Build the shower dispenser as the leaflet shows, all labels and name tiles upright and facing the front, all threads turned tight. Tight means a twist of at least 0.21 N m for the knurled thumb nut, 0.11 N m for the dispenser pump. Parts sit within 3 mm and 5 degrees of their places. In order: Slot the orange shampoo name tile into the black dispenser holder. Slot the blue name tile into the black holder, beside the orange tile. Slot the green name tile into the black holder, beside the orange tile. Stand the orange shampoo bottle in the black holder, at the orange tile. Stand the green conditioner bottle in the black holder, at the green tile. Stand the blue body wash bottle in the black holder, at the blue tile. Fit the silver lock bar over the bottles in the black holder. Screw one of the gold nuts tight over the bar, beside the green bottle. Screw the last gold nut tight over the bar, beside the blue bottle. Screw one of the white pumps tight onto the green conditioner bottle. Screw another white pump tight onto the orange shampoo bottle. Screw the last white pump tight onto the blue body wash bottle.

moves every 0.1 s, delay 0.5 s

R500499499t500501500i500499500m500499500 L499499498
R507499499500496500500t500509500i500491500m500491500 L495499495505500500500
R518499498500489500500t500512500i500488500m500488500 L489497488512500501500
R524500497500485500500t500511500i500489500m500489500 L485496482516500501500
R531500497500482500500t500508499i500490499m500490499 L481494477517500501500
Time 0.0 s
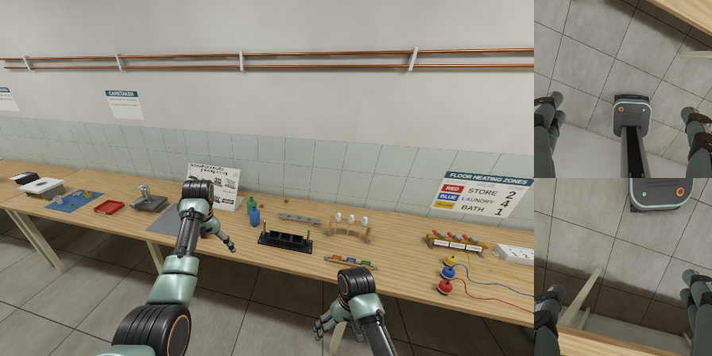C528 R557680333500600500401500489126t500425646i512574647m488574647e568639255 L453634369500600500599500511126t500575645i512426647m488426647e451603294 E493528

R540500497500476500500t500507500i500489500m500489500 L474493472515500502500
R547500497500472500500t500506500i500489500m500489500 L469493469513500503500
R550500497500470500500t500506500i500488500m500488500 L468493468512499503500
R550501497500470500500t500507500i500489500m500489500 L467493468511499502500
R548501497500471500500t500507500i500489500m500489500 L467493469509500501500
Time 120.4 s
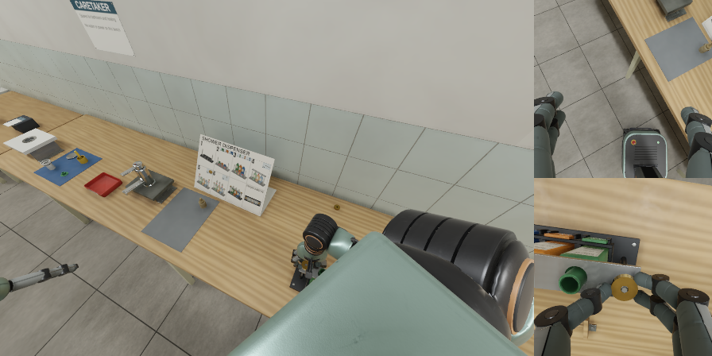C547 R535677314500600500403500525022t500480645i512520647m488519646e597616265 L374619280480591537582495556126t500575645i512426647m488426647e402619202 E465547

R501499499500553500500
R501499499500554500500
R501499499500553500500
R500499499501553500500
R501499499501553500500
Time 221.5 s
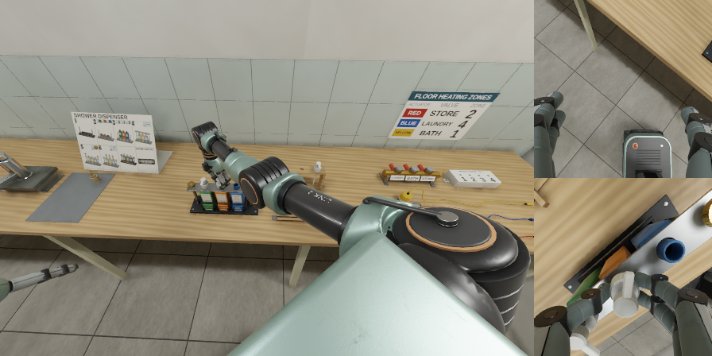C547 R452655388502600498577497436022t500480645i512519646m488519647e500586327 L374619280480591537582495556126t500575645i512426647m488426647e402619201 E465547

R502500498500455501500t500496500i500503500m500503500
R501499498500445501500t500493501i500508500m500507500
R502498498500443500500i500507500m500508500
R502498497500443500500m500505500
R502498497500443501500t500497500
R502498498500443501500
R503499498500443500500t500499500
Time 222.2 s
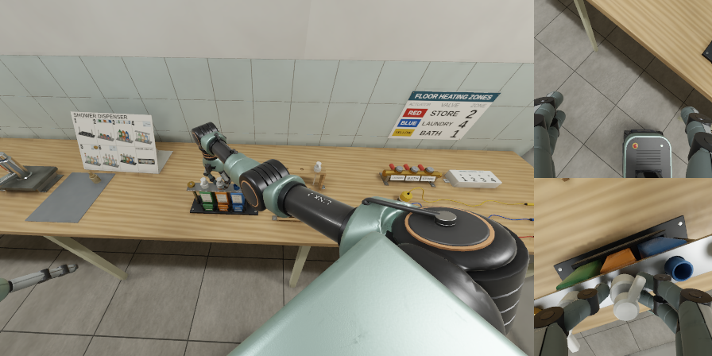C547 R452656388502600499599497486032t500475645i512524647m488524647e500588326 L374619280480591537582495556126t500575645i512426647m488426647e402619201 E465547

R502499499500443500500
R502499498499443500500
R502498499499442500500
R503498499500442500500
R503498499500444500500
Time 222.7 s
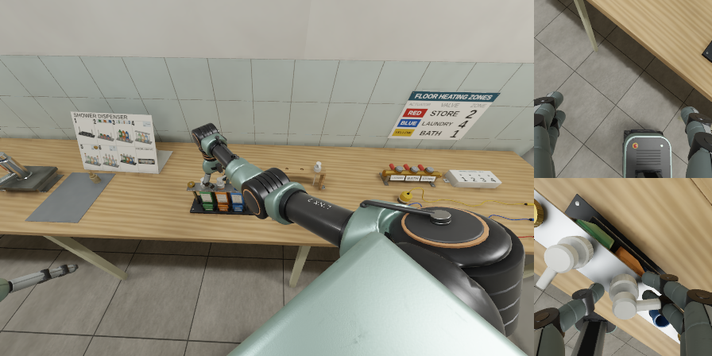C547 R452655387501600502551498586042t500470645i512529647m488529647e501593324 L374619280480591537582495556126t500575645i512426647m488426647e402619201 E465547

R502499499500443500500
R502499500500444500500
R502499499500443499500
R502498499500444499500
R501498499499443500500
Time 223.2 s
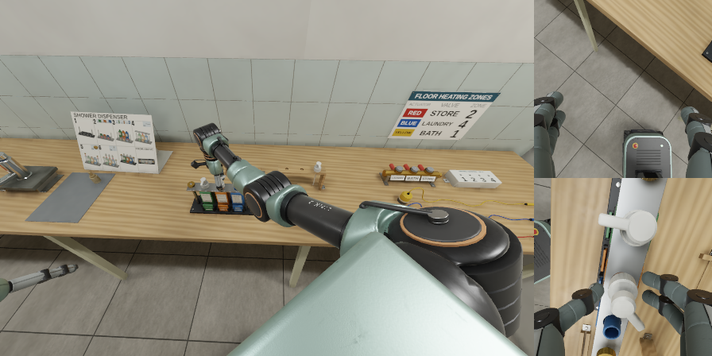C547 R453655387499600502448498586042t500470646i512529647m488529647e502595323 L374619280480591537582495556126t500575645i512426647m488426647e402619201 E465547

R502499500499443500500
R502499500500444500500
R501499500500444500500
R501498499500444499500
R501498499501443500500
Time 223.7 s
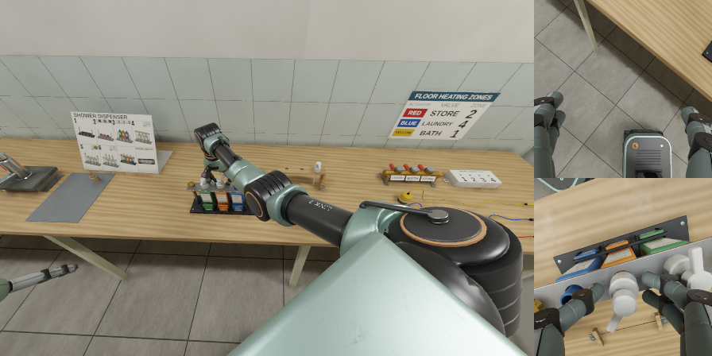C547 R453655387499600500400499495042t500470646i512529647m488529647e503594324 L374619280480591537582495556126t500575645i512426647m488426647e402619201 E465547

R501499499501443500500
R501499499500444500500
R500498499500443500500
R501498499500443500500
R501498498500460500500
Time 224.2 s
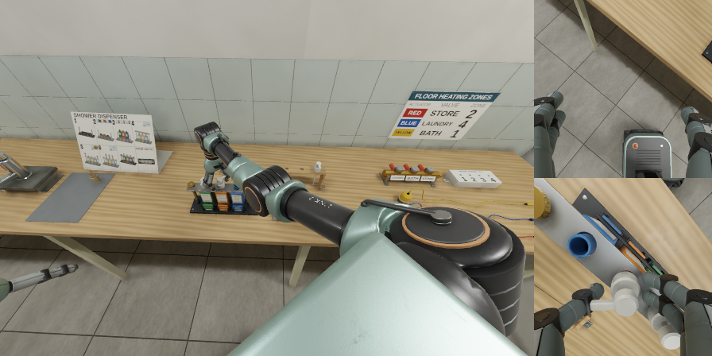C547 R453655388500600500446500416042t500470646i512529647m488529647e502592325 L374619280480591537582495556126t500575645i512426647m488426647e402619201 E465547

R501498498500484500500
hold
R502499499
Rt500502500i500498500m500498500
Rt500505500i500495500m500494500
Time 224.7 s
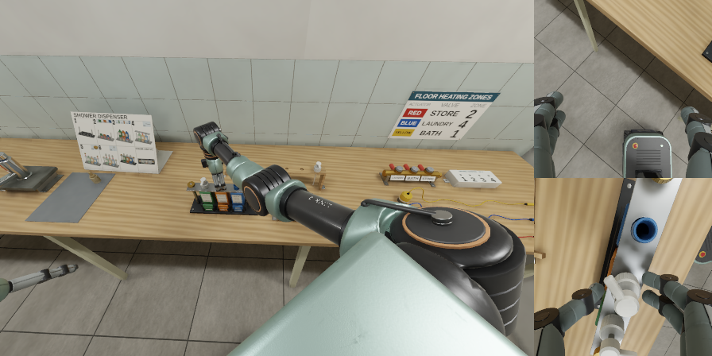C547 R452655388500600500539500408042t500470646i512529647m488529647e502591325 L374619280480591537582495556126t500575645i512426647m488426647e402619201 E465547

Rt500505500
Rt500505500i500495500m500494500
Rt500505500i500495500m500494500
Rt500505500i500495500m500494500
Rt500505500i500495500m500498500
Rt500505500i500495500m500500499
Rt500505498i500496499m500494498
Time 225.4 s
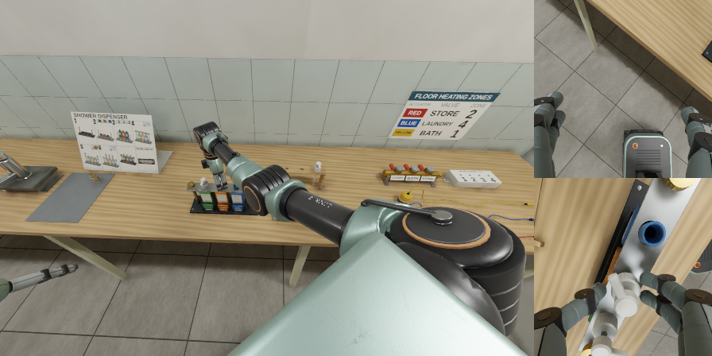C547 R452655388500600500541500409033t500474645i512525647m488524647e502591325 L374619280480591537582495556126t500575645i512426647m488426647e402619201 E465547

R502499499501517500500t500513495i500490496m500487496
R502499499501540500500t500515494i500488496m500485496
R502499499500552501500i500488496
R502499499500556501500t500515494
R503499499500556500500
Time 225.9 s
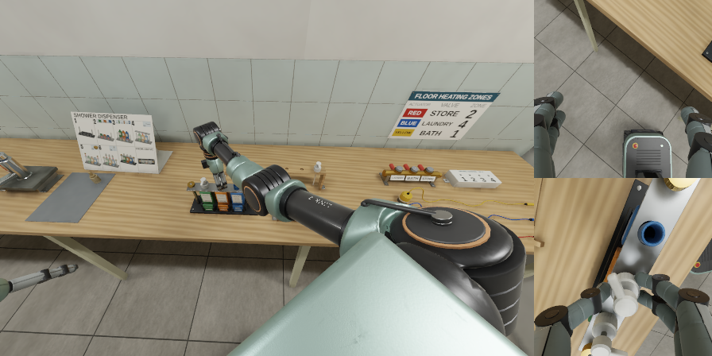C547 R452655388500600500541500409025t500479646i512521647m488522647e502591325 L374619280480591537582495556126t500575645i512426647m488426647e402619201 E465547

R503499499500557500500t500516494i500488496m500486496
R502499498500558500500t500515494i500489496
R502499498500556500500t500517493i500487496m500485495
R502499498500558500500
R502499498500556500500i500486495m500484494
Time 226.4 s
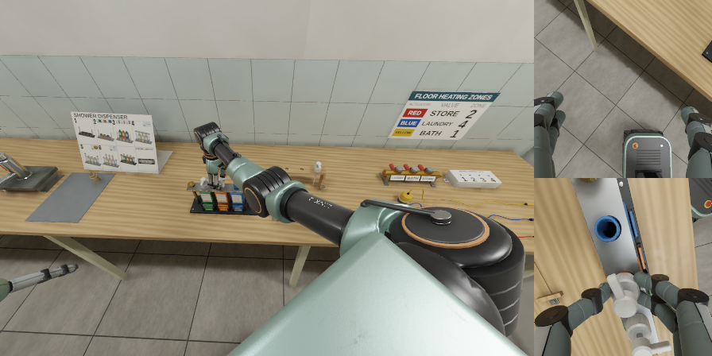C547 R453655388500600500444500417022t500480645i512520646m488520647e502592325 L374619280480591537582495556126t500575645i512426647m488426647e402619201 E465547

R502499499501556500500t500519492i500485495m500483494
R502499499501558500500t500514494i500489496m500487495
R502499499500558501500t500517493i500487495m500486495
R502499499500557501500t500519492i500486495m500484494
R501499499500557500500t500520491i500485494m500483494
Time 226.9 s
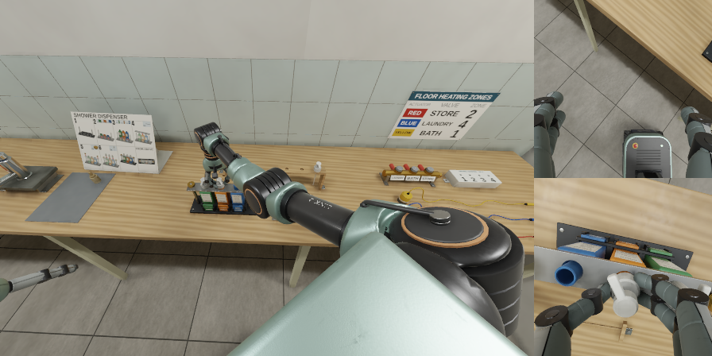C547 R453655387500600500400500498022t500480645i512519646m488520647e502593324 L374619280480591537582495556126t500575645i512426647m488426647e402619201 E465547

R501499499500556500500t500521491
R501499499500556500500
R501499499500556500500
R501499500500557501500t500520491i500486495
R501499500500557501500t500518493i500487496m500485495
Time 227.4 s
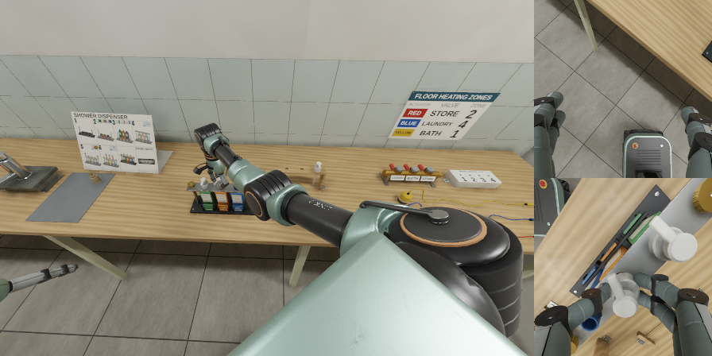C547 R452655387500600500461500592022t500480645i512519646m488519647e502594324 L374619280480591537582495556126t500575645i512426647m488426647e402619201 E465547

R501499500500558500500t500520491i500486495m500483494
R501499500500557500500t500521491i500485495
R501499500501557500500
R501499500501557500500
R502499500500556501500
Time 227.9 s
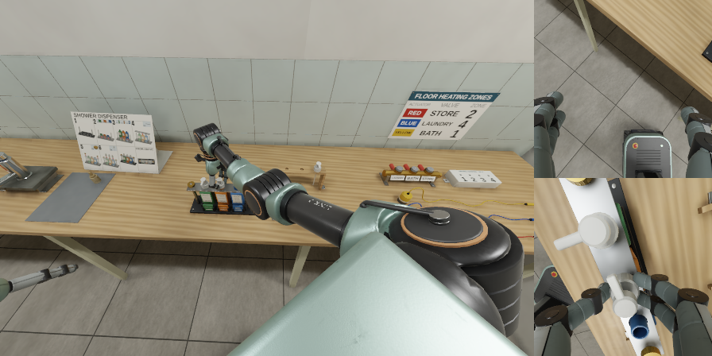C547 R452655387500600500552500586022t500480645i512519646m488519647e502593324 L374619280480591537582495556126t500575645i512426647m488426647e402619201 E465547

R502499500500557501500
R502499500500557500500
R502499500500546500500
R501499499500524500500
hold
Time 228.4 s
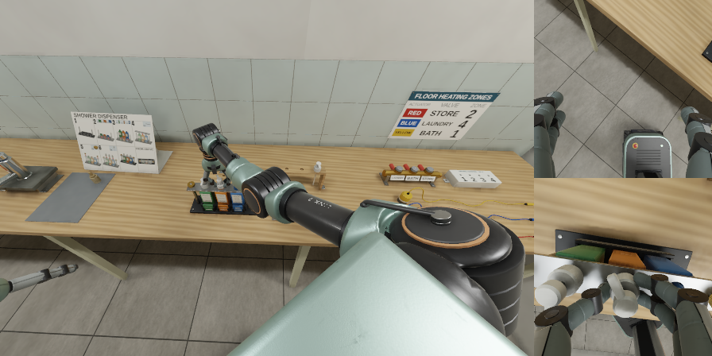C547 R452656387500600500600500495022t500480645i512519646m488519647e502592325 L374619280480591537582495556126t500575645i512426647m488426647e402619201 E465547

hold
R502499499
R502499499501500501500t500512495i500491497m500490497
Rt500501500i500499500m500499500
Rt500499500i500501500m500501500
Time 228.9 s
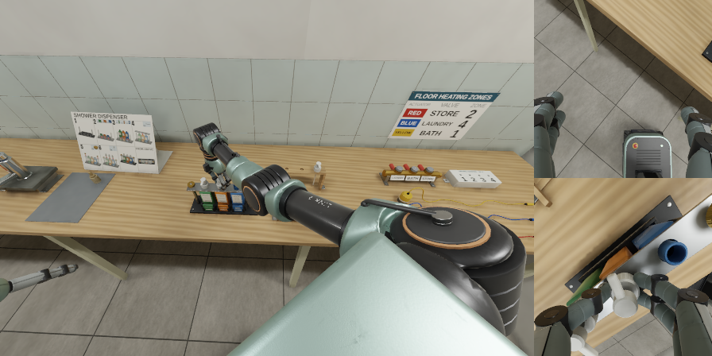C547 R452656388501600500578499437022t500480645i512519646m488519647e501591325 L374619280480591537582495556126t500575645i512426647m488426647e402619201 E465547

R501499499500500500500t500498500i500503500m500503500
R501499499500490500500t500497500i500504500m500503500
R501499499500468500500t500493500i500507500m500507500
R501499498500452500500t500492500i500508500m500508500
R502498498500447500500t500494500i500505500m500506500
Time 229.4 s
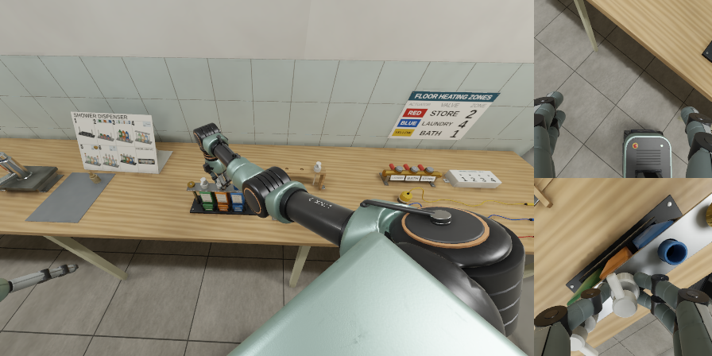C547 R452656388500600501578500437025t500479646i512520647m488521647e502592325 L374619280480591537582495556126t500575645i512426647m488426647e402619201 E465547

R502498497500445500500m500503500
R502499498500446500500
R502499498500446500500
R502499498500445500500
R502499498500445500500
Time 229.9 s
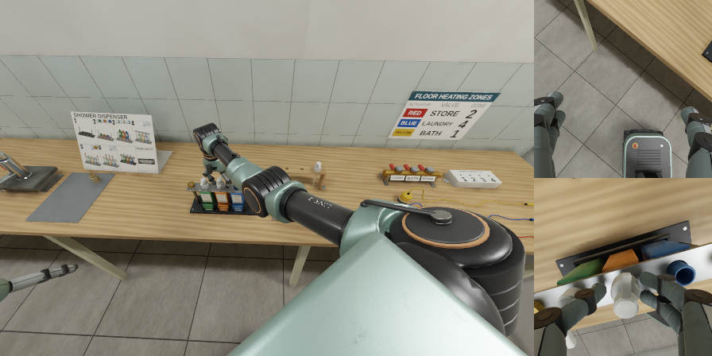C547 R452656387500600500600500493041t500471646i512528647m488529647e502592324 L374619280480591537582495556126t500575645i512426647m488426647e402619201 E465547

R502499498500446500500
R502499499500447500500
R503499499500446500500
R503498499500445500500
R502499499500445500500
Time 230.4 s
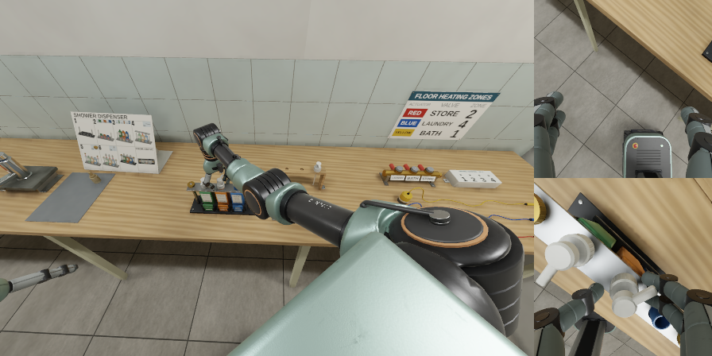C547 R452656387500600501549500587042t500470646i512529647m488529647e502593324 L374619280480591537582495556126t500575645i512426647m488426647e402619201 E465547

R502498499500445500500
R502498499500446500500
R502499499500457500500
R502499499500477500500
hold
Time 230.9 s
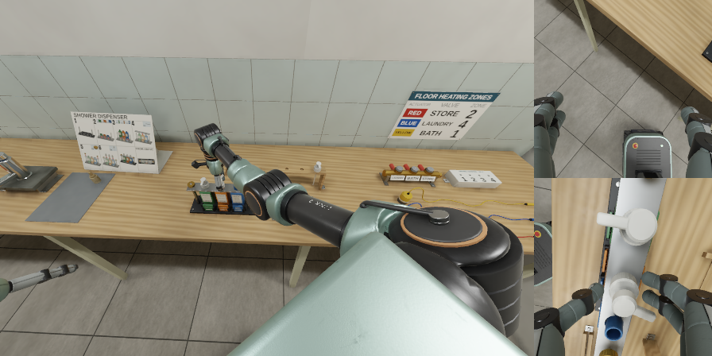C547 R452656387500600500461500592042t500470646i512529647m488529647e502593324 L374619280480591537582495556126t500575645i512426647m488426647e402619201 E465547

hold
R502498500t500504500i500497500m500496500
Rt500505500i500495500m500494500
R502499500t500505500i500495500
Rt500505500i500495500m500494500
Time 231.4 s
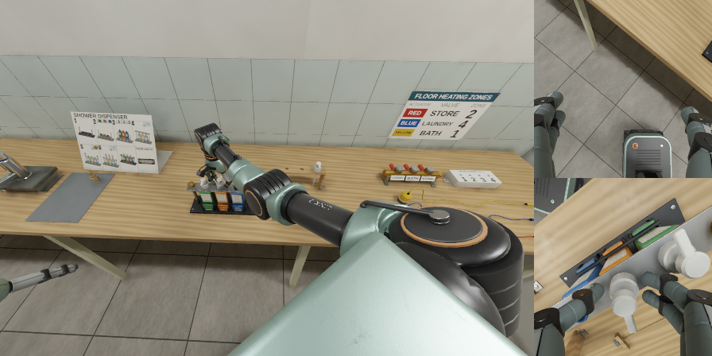C547 R453656387500600500415500553042t500470646i512529647m488529647e502593324 L374619280480591537582495556126t500575645i512426647m488426647e402619201 E465547

Rt500505500i500495500m500494500
Rt500505500i500495500m500494500
Rt500505500i500495500m500494500
R502499498500503500500t500500499i500500499m500494500
R502499498500522500500t500505499i500496499m500496499
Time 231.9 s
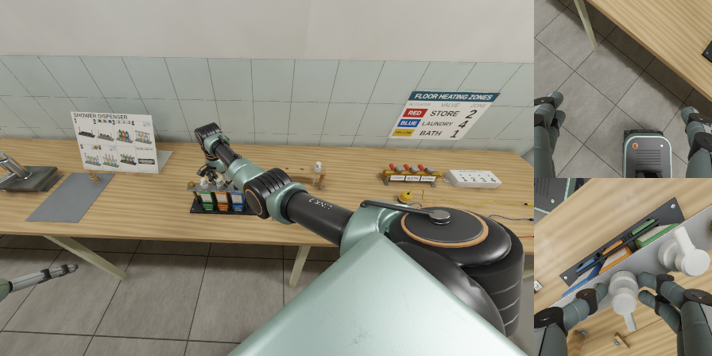C547 R453656388500600500415500553030t500476646i512523647m488523647e502593324 L374619280480591537582495556126t500575645i512426647m488426647e402619201 E465547

R501499498500543500500t500516494i500488496m500489495
R501499498500554500500t500525490i500482494m500483493
R501499498501555500500t500520492i500485495m500486494
R501499498501555500500
R501499498500556500500
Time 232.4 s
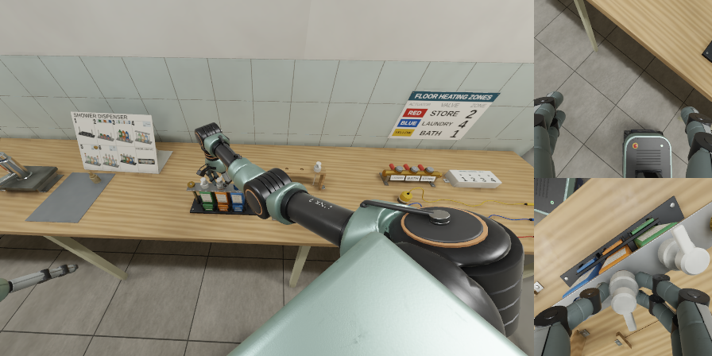C547 R453656387500600500430500571024t500478646i512521646m488518647e502593324 L374619280480591537582495556126t500575645i512426647m488426647e402619201 E465547

R500499499500556501500
R500499499501556501500t500522491i500483494m500484494
R501499499501554500500t500524489i500481493m500482493
R501499500500555500500t500526487i500479492m500480491
R500499500500555500500
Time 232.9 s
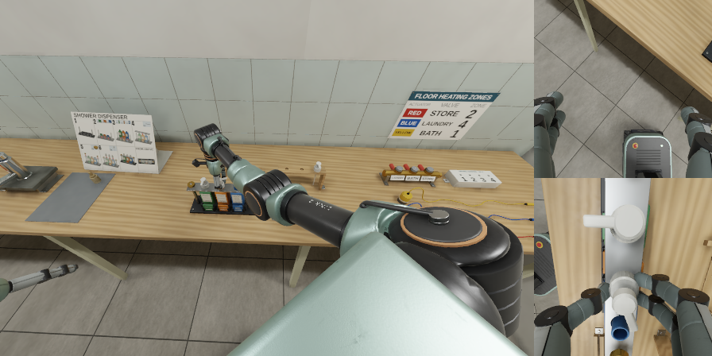C547 R453656387500600500515500599022t500480645i512520646m488517647e502593324 L374619280480591537582495556126t500575645i512426647m488426647e402619201 E465547

R501499500500555501500
R501498501501545501500m500480492
R501498501501536500500
R501498501500534500500
R501499501500531501500
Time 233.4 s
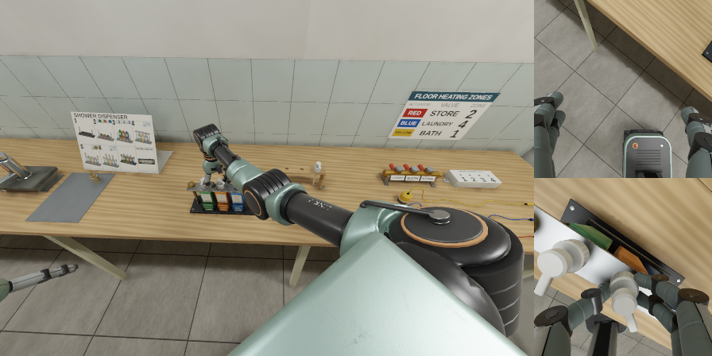C547 R452656387501600500593499537021t500480645i512520646m488517646e502592324 L374619280480591537582495556126t500575645i512426647m488426647e402619201 E465547

R502498501501519501500
hold
R502498500500501500500
hold
hold
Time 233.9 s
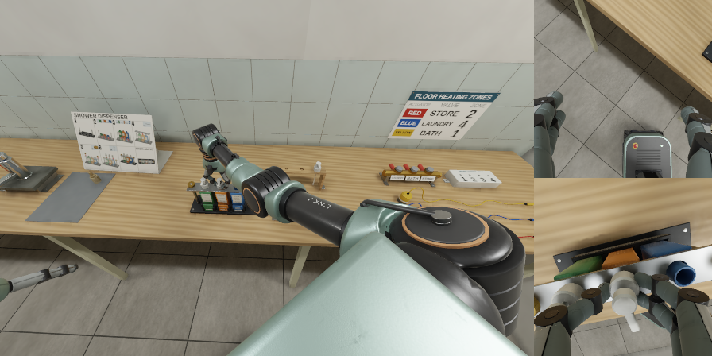C547 R452656387501600500595499467021t500480645i512520646m488517646e501591325 L374619280480591537582495556126t500575645i512426647m488426647e402619201 E465547

Rt500520492i500484495m500484494
Rt500507498i500495499m500494499
Rt500499500i500501500m500501500
R502496500t500498500i500502500m500502500
R502482500t500497499i500503499m500503499
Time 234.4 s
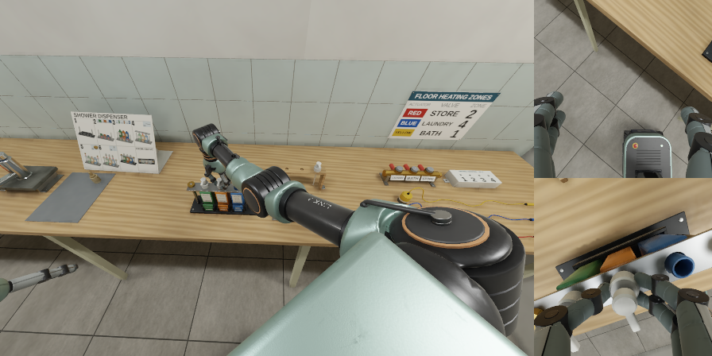C547 R452656387501600500593499463023t500480645i512520647m488518647e501592325 L374619280480591537582495556126t500575645i512426647m488426647e402619201 E465547

R503467501t500497499i500504499m500503499
R512463506500496500500t500492500i500507500m500509499
R523470513500490500500t500494500m500508500
R530482518500488500500
R529494518499490500500t500498500
R519499511499494500500
hold
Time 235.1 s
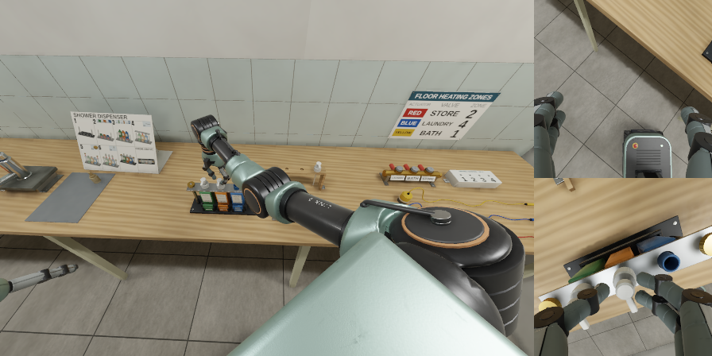C547 R454645389501600501593500464032t500475645i512525646m488523646e503592325 L374619280480591537582495556126t500575645i512426647m488426647e402619201 E465547

R501499499
hold
B499499500
B494492500
B485481500
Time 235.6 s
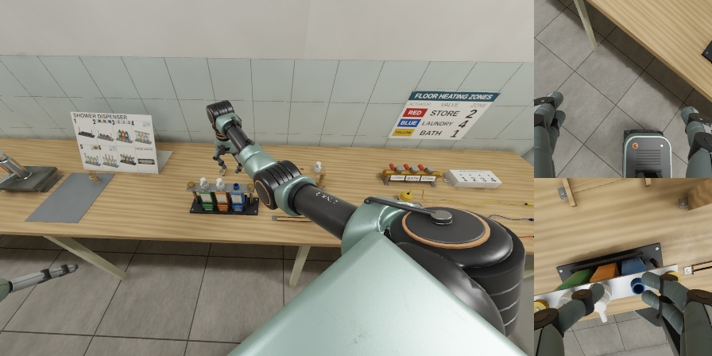C547 R464641396500600500598500478041t500470645i512529647m488529646e508591329 L374619280480591537582495556126t500575645i512426647m488426647e402619201 E465547

B478471500
B476469500
B480474500
B489487500
hold
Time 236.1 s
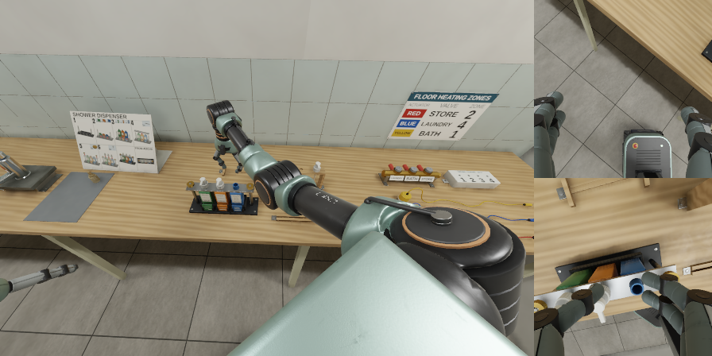C547 R465641396501600500598499478041t500470645i512529647m488529646e511591329 L375620280481591537582494556126t500575645i512426647m488426647e405619201 E465547

hold
hold
hold
hold
hold
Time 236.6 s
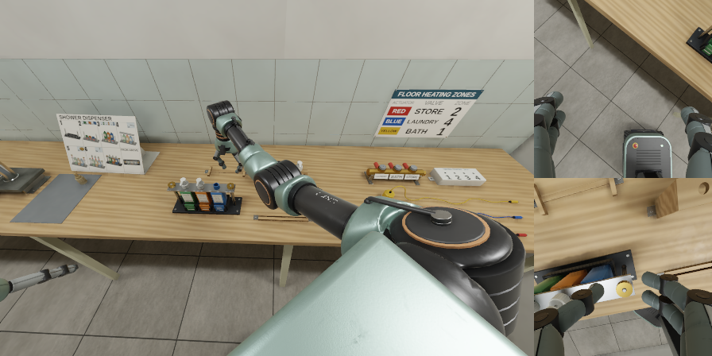C547 R462640396499600500598501478041t500470645i512529647m488529646e504591330 L373618280479590537583495556126t500575645i512426647m488426647e398619201 E465547

hold
hold
hold
R517499504500479500500
R537499508500458500500
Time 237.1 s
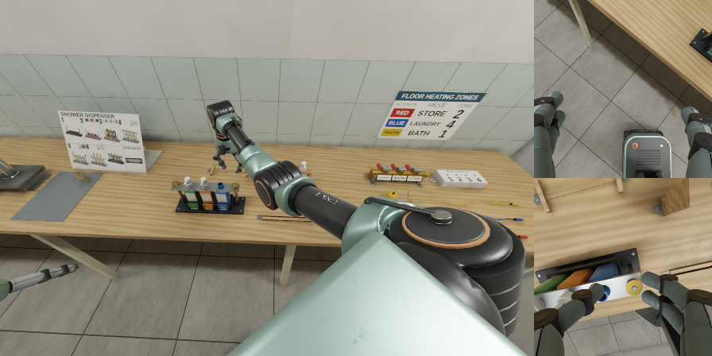C547 R464640396500600500598500478041t500470645i512529647m488529646e507592329 L374619280480591537583495556126t500575645i512426647m488426647e401619201 E465547

R547499510500450500500
R546499510500448500500
R544499511499448500500
R543499511499448500500
R543499510499447500500
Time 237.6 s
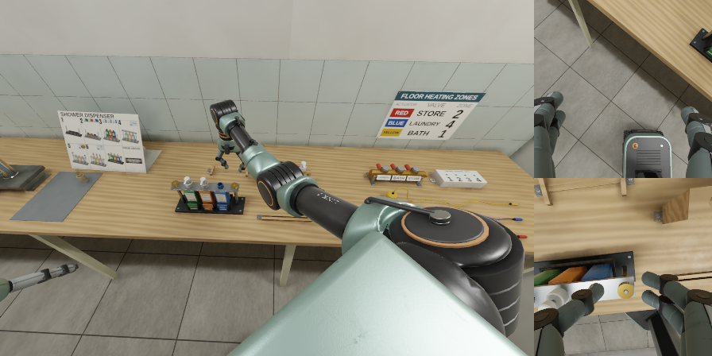C547 R472641398501600500600499508042t500470645i512529647m488529646e514594330 L375619280481591537582494556126t500575645i512426647m488426647e403619201 E465547

R543499510500448500500
R544499510500448500500
R544499510500448500500
R543499510500448500500
R543499510500447500500
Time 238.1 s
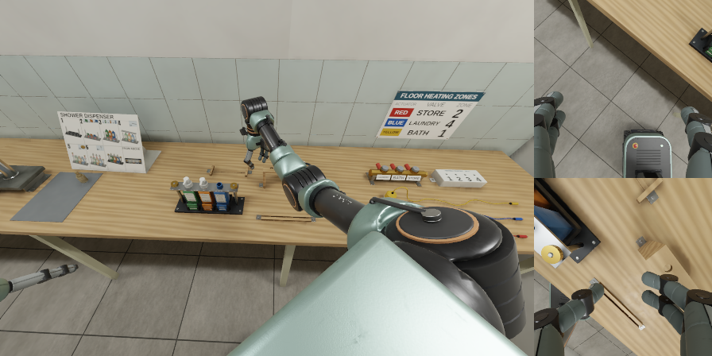C547 R495641404500600500549500587042t500470645i512529647m488529646e529599334 L374619280480591537582495556126t500575645i512426647m488426647e402619201 E465547

R542499510500448500500
R541499510500450500500
R541499510500450500500
R540499509500450500500
R532506507500452499500
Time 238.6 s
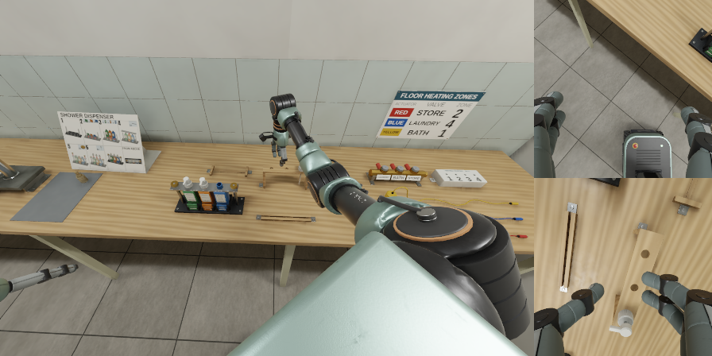C547 R518641410500600500455500589042t500470645i512529647m488529646e544599336 L374619280480591537583495556126t500575645i512426647m488426647e402619201 E465547

R520514504500457499500
R509512501500472500500
R503504499500489500500
hold
hold
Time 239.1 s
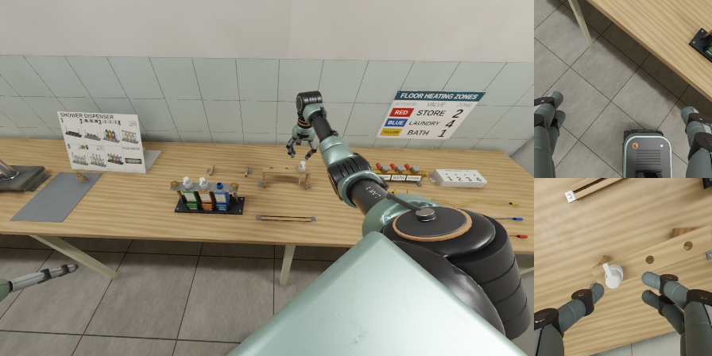C547 R539642416500600500402500518042t500470645i512529647m488529646e555595338 L374619280480591537583495556126t500575645i512426647m488426647e401619201 E465547

hold
hold
hold
R499498498
hold
hold
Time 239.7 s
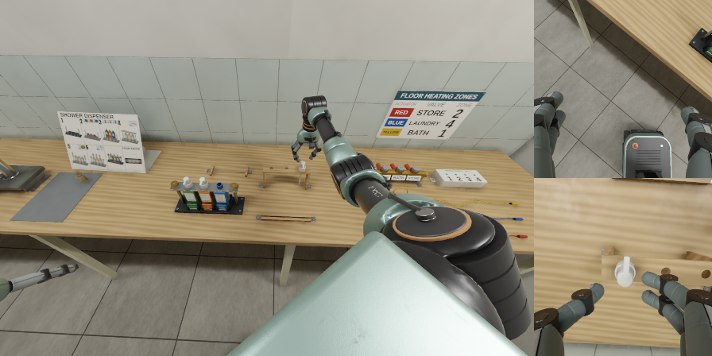C547 R542645416500600500400500493042t500470645i512529647m488529646e556595338 L374619280480591537582495556126t500575645i512426647m488426647e402619201 E465547

hold
R500508499
R500517499
R500521498500501500500
R500520498
R500519498501501500500
R500517499501501500500
